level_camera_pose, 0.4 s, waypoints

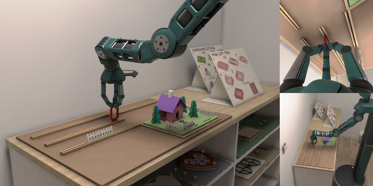R -107 303 1083, 0 100 0, -21 0 -98, 0, tips 0 -7 151, 10 6 152, -6 3 152. Base. Camera 1193, 0 23 97, 100 1 0
R473576521500600500479500402000t500500500i500500500m500500500 B500500500

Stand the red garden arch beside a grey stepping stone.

R481561519500600500479500402006t500514492i479489487m519490487
